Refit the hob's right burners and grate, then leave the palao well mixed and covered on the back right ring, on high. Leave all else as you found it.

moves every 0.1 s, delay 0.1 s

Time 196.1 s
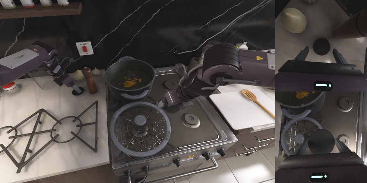C546 R533611337486591538594500535094e609534280 L406639387518596521577499436084e407552298 E500546

L503513498
L501506497
L500501497
hold
L501499497500500500473
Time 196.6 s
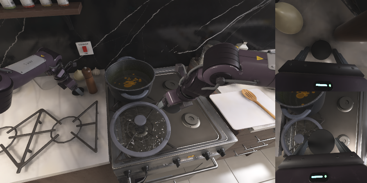C546 R533610337486591538594500535094e609534280 L407643387518596521577499436084e409555299 E500546

hold
hold
hold
hold
hold
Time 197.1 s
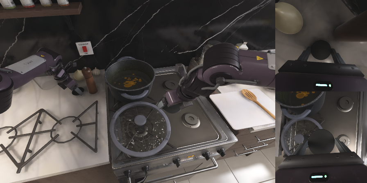C546 R533611337486591538594500535094e609534280 L407643387518596521577499436071e409555299 E500546

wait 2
L499493496
L498485494
L497473488
L498464480e474473484
L500458473
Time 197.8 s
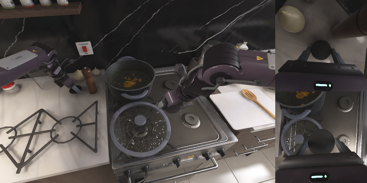C547 R533610336486591538594500535094e609534279 L406633383518596521577500436071e400546293 E500546

L504457467
L514462466499498499500
L525470466499496499500
L536480468500494500500
L543489471500493500500e492497490
